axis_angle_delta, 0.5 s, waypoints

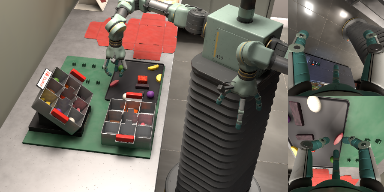R 317 -465 106, 1 1 -100, 13 -99 -1, 40, tips 0 -28 147, 24 14 147, -24 14 147. L 418 233 311, 0 0 -100, 0 -100 0, 142, tips 0 82 147, 71 -41 147, -71 -41 147. Base. Camera 1588 746 1259, -63 -51 -59, -65 76 4

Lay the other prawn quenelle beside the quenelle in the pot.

right position: -1.3 -2.1 -2.6; rotation: -0.13 0.10 -0.99 3.1; gripper: 3.9; thumb: 0.0 0.1 0.0; index: -0.1 0.0 0.0; middle: 0.0 0.0 0.0
left position: 0.1 0.0 0.0; rotation: -0.48 0.88 0.05 0.1
base: 0.0 0.0 0.0
